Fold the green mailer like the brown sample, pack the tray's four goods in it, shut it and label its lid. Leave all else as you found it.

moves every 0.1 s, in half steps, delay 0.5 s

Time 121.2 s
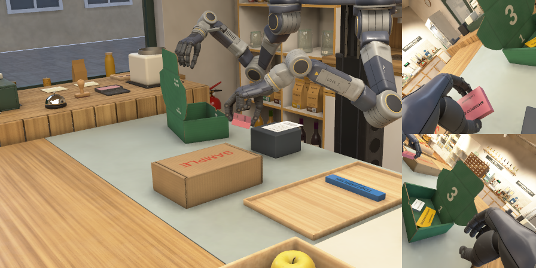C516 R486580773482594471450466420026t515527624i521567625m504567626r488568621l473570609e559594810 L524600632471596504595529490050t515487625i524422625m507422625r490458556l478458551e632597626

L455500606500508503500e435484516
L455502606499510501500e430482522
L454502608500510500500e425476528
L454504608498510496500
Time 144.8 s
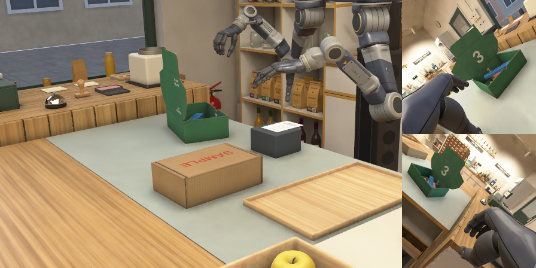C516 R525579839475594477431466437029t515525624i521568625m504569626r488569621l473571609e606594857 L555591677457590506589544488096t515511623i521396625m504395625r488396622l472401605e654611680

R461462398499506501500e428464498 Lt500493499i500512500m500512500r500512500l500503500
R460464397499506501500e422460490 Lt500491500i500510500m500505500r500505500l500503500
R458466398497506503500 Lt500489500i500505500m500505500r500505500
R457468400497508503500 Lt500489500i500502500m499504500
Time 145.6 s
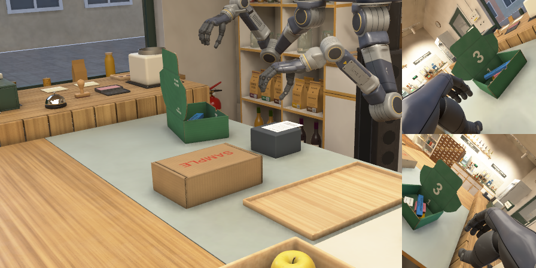C516 R508562794472593477428464441035t515522624i521572626m504572626r488573621l472575609e580583857 L555591677457590506589544488050t515489625i521426626m505423626r488424622l472423609e654610680

R450480401500512503500e436446434 Lt500497500i500499500m500501500
R450482404500512500500 Li500497500m500499500
R449484403500512500500
R447488404499514501500
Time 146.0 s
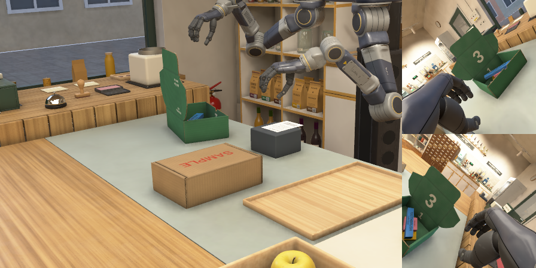C516 R497556772470593478424463446035t515522624i521572626m504572626r488573621l472575609e561573849 L555591677457590506589544488039t515482624i521429625m504427625r488426622l472424609e654611681

R443490406500516497500 Lm500499500
R439492407503518491500 Lt500501500
R443494417505520489500
R449496428507520487500e494436390
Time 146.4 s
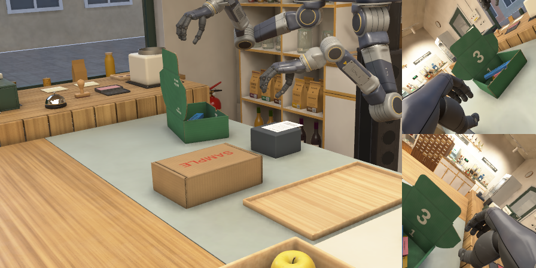C516 R486552750468593481420463453035t515522624i521572626m504572626r488573621l472575609e547561834 L555591677457590506589544488034t515477624i521428625m504428625r488426622l472424609e654611680

R456496442505518486500e504438397
R474496470503512491500e506464435
R493500496e504488479
hold
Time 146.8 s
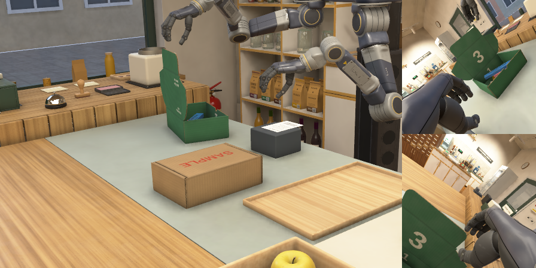C516 R473550728471595487413468462036t515522624i521572626m504572626r488573621l472575609e539551811 L555591677457590506589544488037t515479624i521427625m504427625r488426622l472424609e654611680

hold
hold
hold
R503500503
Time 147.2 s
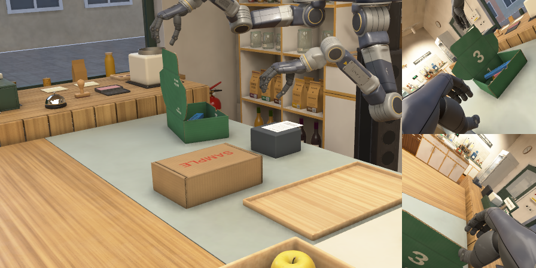C516 R466549717477597493407476471036t515522624i521572626m504572626r488573621l472575609e539539791 L555591676457590506589544489037t515479624i521427625m504427625r488426622l472424609e654610681

L502498504
L502498504
hold
hold
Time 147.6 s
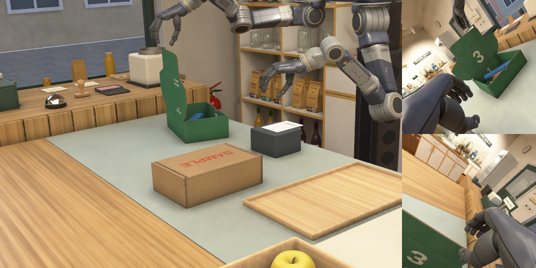C516 R466549718477597493407476471036t515522624i521572626m504572626r488573621l472575609e539539791 L555591677457590506589544488037t515479624i521427625m504427625r488426622l472424609e654610681

R502516504501500499500t500504500i500496500m500496500r500496500l500496500
R503532506501500496500t501508499i499495499m500498499
R503538506501500496500t500504500i500496500m500496500r500497500
R503532506501500496500t501507499i500496499m500498499r500494500l500493500
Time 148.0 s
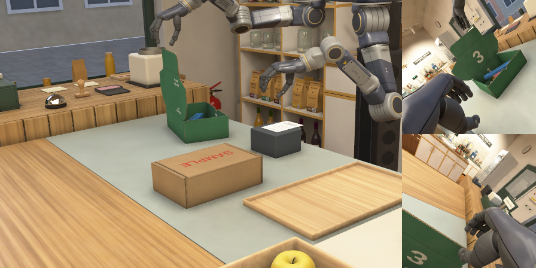C516 R466550718477597493407476471036t515522624i521572626m504572626r488573621l472575609e539540791 L555591677457590506589544488038t515479624i521427625m504427625r488426622l472424609e654610681

R504520504t501516496i500491498m500495499r500494500
Rt500503500i500495500m500495500r500495500
Rt499500501r500495500l500495500
Rt499496502i500499501m500497501r500495500l500495500
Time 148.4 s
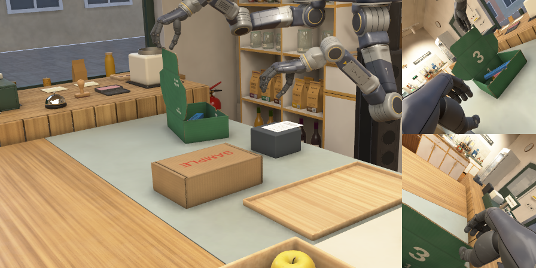C516 R466554719479598493407478471028t515526624i521568625m504570625r488569621l472572609e539542792 L555591677457590506589544488038t515479624i521427625m504427625r488426622l472424609e654610681

Rt500500501i500496500m500495500r500495500l500495500
Rt500503500i500495500m500495500r500495500l500495500
Rt500504500i500495500m500495500r500495500l500495500
Rt500504500i500495500m500495500r500495500l500495500
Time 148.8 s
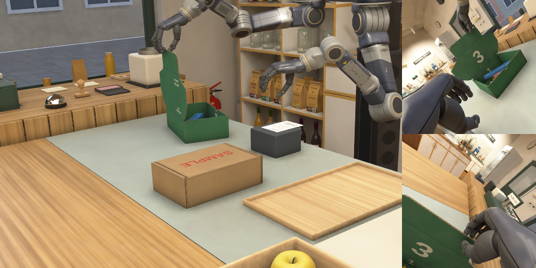C516 R466558719480598494407479471013t516535623i521562625m504565625r488564621l472565609e539544792 L555591677457590506589544488038t515479624i521427625m504427625r488426622l472424609e654610681

Rt500504500i500495500m500495500r500495500l500495500
Rt500504500i500495500m500495500r500496500
Rt500504500i500496500m500495500r500499500
Rt501509497i499495498m500498499r500498499l500497500
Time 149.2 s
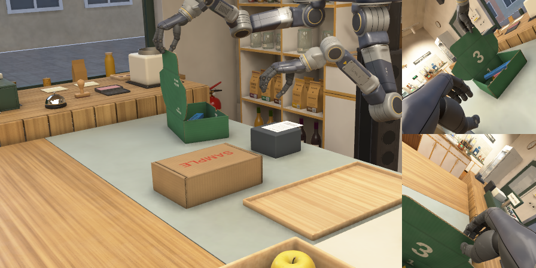C516 R466558719480598494407479471010t515534624i521558625m504560625r488558622l472559609e539544792 L555591677457590506589544488038t515479624i521427625m504427625r488426622l472424609e654610681

Rt503523490i499489495m500496497r501496498
Rt505535481i498482490m500492494r501494497
hold
R504498504499500504500t504534482i498480490m501490495l500498500
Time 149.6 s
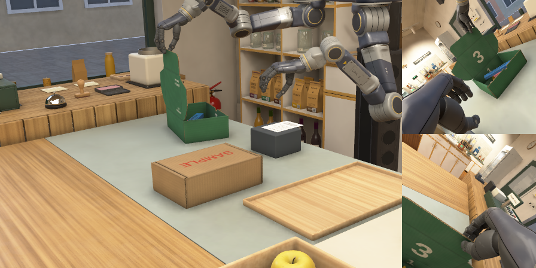C516 R466558719480598494407479471001t515537625i521553626m504554626r487553622l472554609e539544792 L555591677457590506589544488038t515479624i521427625m504427625r488426622l472424609e654610681

R526502510496500516500t504533482
R547508517491502527500
R556516519488502533500e505562571
R550522520490500534500e511560562
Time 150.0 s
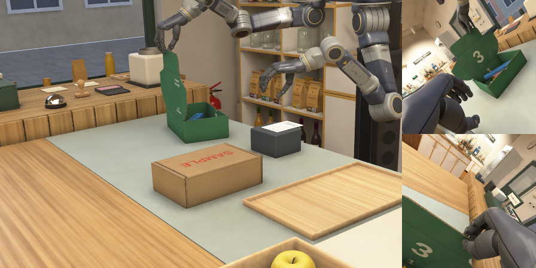C516 R466558719481598494407480471000t516540624i522552625m503553624r488553622l472551609e539544792 L555591677457590506589544488038t515479624i521427625m504427625r488426622l472424609e654611681

R544532517490500531500e516560553
R537544516490502531500
R529558513490502531500
R517572511491502527500
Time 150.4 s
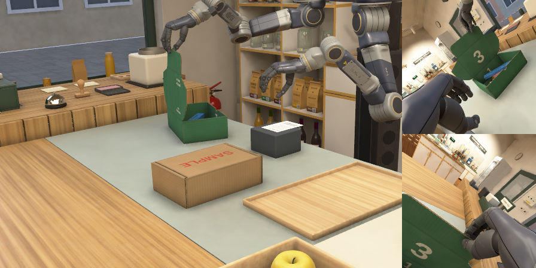C516 R472559721466594490411465472000t515541623i520553625m504553625r487553622l472549609e539551800 L555591677457590506589544488038t515479624i521427625m504427625r488426622l472424609e654610681

R502588507494502521500r501495498
R492586503494502519500t503525488i500484493m500493497r501497499e534562513
R492562503t501511496i500495498m500497499r500501500 L499500501
R494538503t500504498i499502500m500499500r500502501l500501500
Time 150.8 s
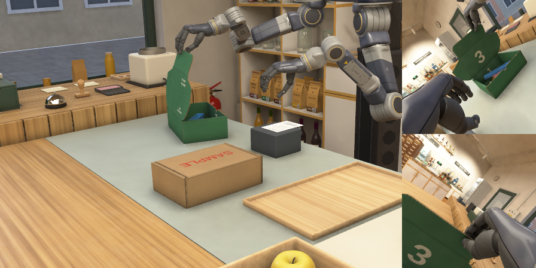C516 R482561724442579482425439476000t515542623i520553626m504554625r487554622l472549609e542563812 L556591677456590506589544488038t515479624i521427625m504427625r488426622l472424609e654610681

Rt499505498i497503500m501500500r499504501l500503500
Rt499504498i499503500m500500499r500504500l500504500
Rt499502498i499503500m500501499r500505500l499505500
R500506503500500497500t499493499i499512500m500508499r500508499l499515500
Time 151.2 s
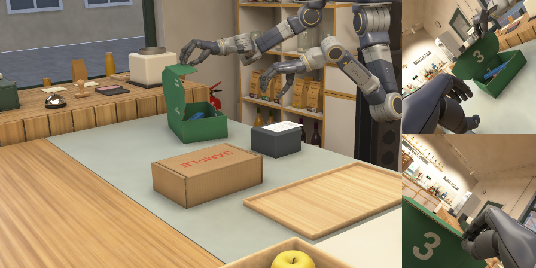C516 R483573724428565478438424480004t516535625i523553625m504555625r488552621l472549609e549577817 L555591677457590506589544488038t515479624i521427625m504427625r488426622l472424609e654611680

Rt499491499i500512499m500509499r500509500l500512500
R499504501t499491500i501512499m500508500r500508500l502509500
Rt500497501i501507499m500505500r500505500l501507500
R496506502i501501500m500502500r500503500
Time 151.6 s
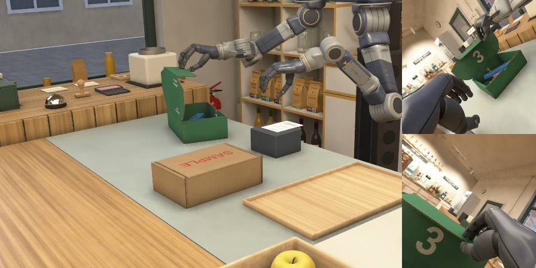C516 R483576724428566478437425480009t516534625i521558626m504560626r488556622l472552609e550579817 L555591677457590506589544488038t515479624i521427625m504427625r488426622l472424609e654611680

R481518496i500497500
R464532491i500495500m500498500l500501500
R457534487
R459528489i500495501m500496501
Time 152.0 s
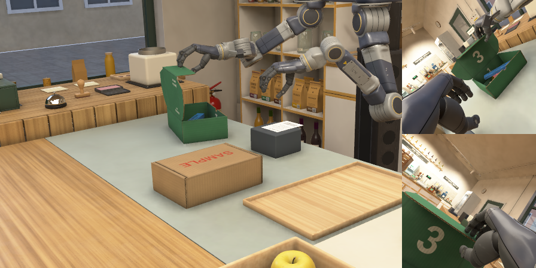C516 R483576724429566477437425480029t515526624i521570625m504570625r488566621l473565609e550579818 L555591677457590506589544488038t515479624i521427625m504427625r488426622l472424609e654611680

R464522488m501496501r500499500e491490483
R474514492i500496500m501495500 L499498499503498500500
R504490501m501495500 L478490488518486492500
R534466510m500495499 L454480479535472486500
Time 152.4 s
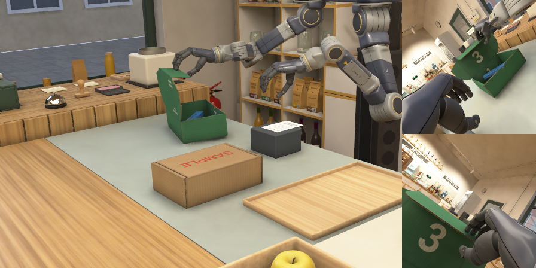C516 R478579723429566478437425480029t515527625i521569625m504571625r488568621l473569609e550580816 L555591677457590506589544488038t515479624i521427625m504427625r488426622l472424609e654611680

R543446513504500490500i500500499 L443476474541466486500
R542436514505500483500i500502500e479458508 L441476472539466487500
R549436515505500483500 L441478475538470489500
R553446519505500486500t500497499i500505500m500505500r500504500l500503500 L443478479535472489500
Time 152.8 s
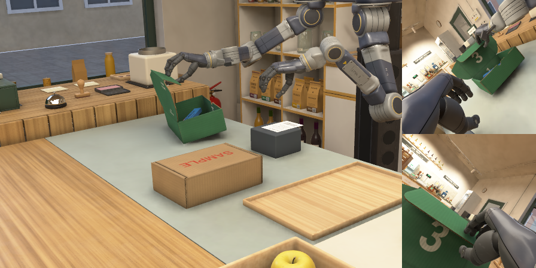C516 R472582721429567478436425480026t515527625i521566626m504569626r488567621l473569609e549578813 L554591677457590507590543492038t515479624i521427625m504427625r488426622l472424609e653611680

R535466527499502483500t500494500i500507500m500508500r500507500l500506500 L443480479531472490500
R508486538494502478500t500494500r500506500 L443482479528474493500
R489502561480504465500 L443484479525478493500e454468479
R480510586469508454500 L443486482524480495500e455466480
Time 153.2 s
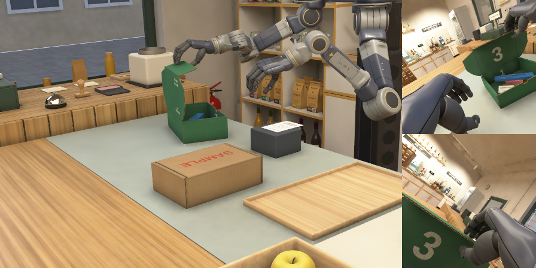C516 R481571724434572479431431478023t515527625i521566625m504565625r488567621l473569609e547574816 L542586671464590525592530525038t515479624i521427625m504427625r488426622l472424609e643603664

R476514601459510448500 L441486484521482495500
R475520608453510445500e536528558 L443488485517486497500
R474522604453510448500e536524550 L443490485513488498500
R475522591457510452500e531522534 L441492484511490500500
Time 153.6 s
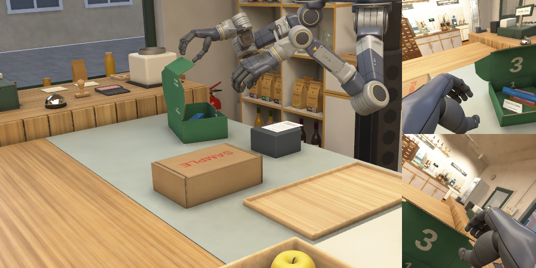C516 R487565730446581478421442481036t515522624i521573625m504572625r488573621l473575609e545570818 L528582667463585539586515548038t515479624i521427625m504427625r488426622l472424609e630596656

R478522564468506464500e519516518 L441492484508492500500
R479520538479504478500 L441494484506496500500
R461518510490502490500 L442496486503498503500
R436514489497500500500 L442496486502498504500
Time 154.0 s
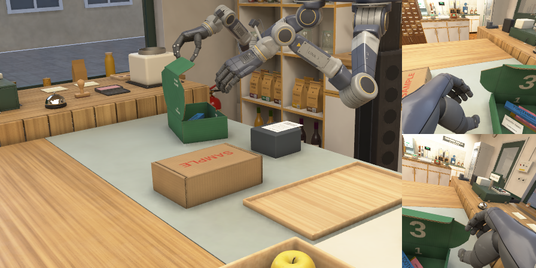C516 R482569752478586453403475501037t515521624i521573625m504573625r488574621l473575609e552575831 L515579663462580547580504559038t515479624i521427625m504427625r488426622l472424609e620588653

R411514472499500504500 L440496488497498506500
R401510465499500507500e454456449 L444498489497500506500
R436506475 L467498494
R478500491502502504500
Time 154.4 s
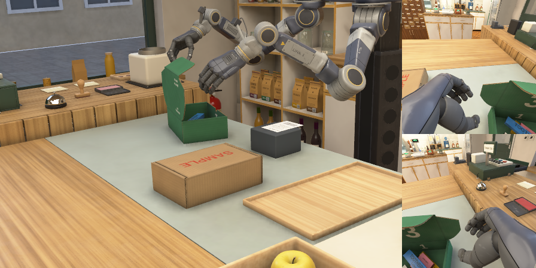C516 R476574763495577436400500508037t515521624i521573625m504573625r488574621l473575609e557579836 L501578659460577550578499563038t515479624i521427625m504427625r488426622l472424609e611582652

L504496501499498501500
hold
hold
hold
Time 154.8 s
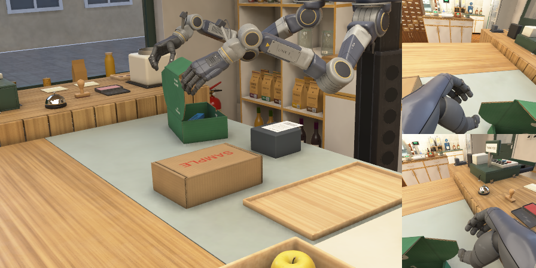C516 R457577757494575435400498507037t515521624i521573625m504573625r488574621l473575609e550573828 L488577657458576550578502563038t515479624i521427625m504427625r488426622l472424609e602576655

hold
hold
R503496497
hold
